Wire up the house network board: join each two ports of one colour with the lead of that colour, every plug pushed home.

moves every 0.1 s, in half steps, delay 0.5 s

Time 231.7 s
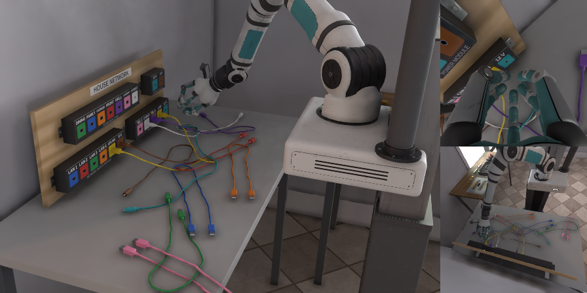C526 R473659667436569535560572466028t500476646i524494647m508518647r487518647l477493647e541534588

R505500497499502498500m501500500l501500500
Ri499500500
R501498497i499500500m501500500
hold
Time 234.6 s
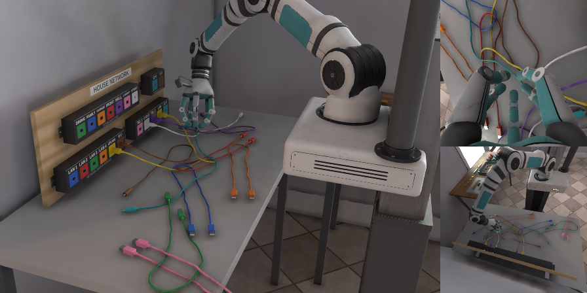C526 R480663631497588453507547588030t500477646i522493647m513519647r487518647l478493646e529550590

hold
R503518494500490500500
R503536489500482500500
R502540487500488500500
R500530488501496502500
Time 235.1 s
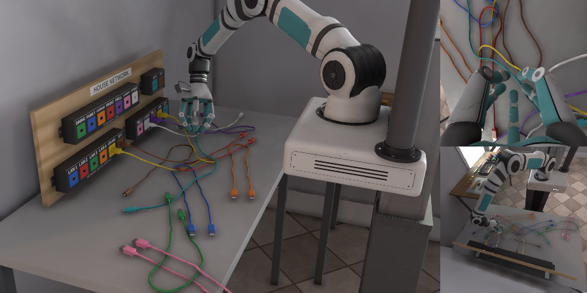C526 R480665631497588453506547588030t500477646i522493647m513519647r487519647l478493646e528552591

R503520489
R502510495
R501502497
hold
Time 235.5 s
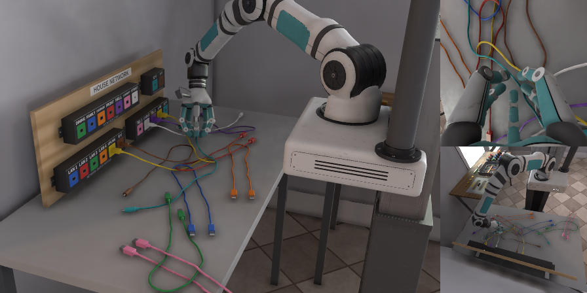C526 R480672630501588453499547588030t500477646i522493647m513519647r487519647l478493646e527556591

hold
R501500502t500503500i496501500m498497500r502497500l503501500
R502504503t500506500i493502500m496494500r504494500l506502500
R502504503t500510500i490503500m494492500r506492500l509503500
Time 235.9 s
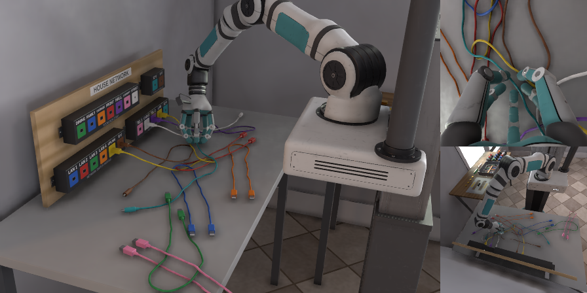C526 R481675629501588453498547588030t500477646i522493647m513519647r487518647l478493646e526557591

R500502504t500510500i494501500m497495500r503495500l510503500
R500502504t500505500i494502499m497495499r503495499l505502499
R502500503t500501500i497501499m499498499r501498499
R503496501t500505497i490503495m494492495r506492495l507503495
R501488497t500510494i485505491m491487491r509488491l514504492
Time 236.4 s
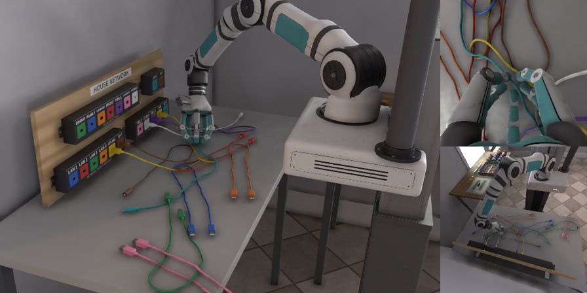C526 R481676630501588453498547588019t500482647i517495647m510514647r490514647l482494647e526558592

R503472494t500512493i482506489m489484489r511485489l517506490
R504454491
R507440484m490487490
R511434478500498500500
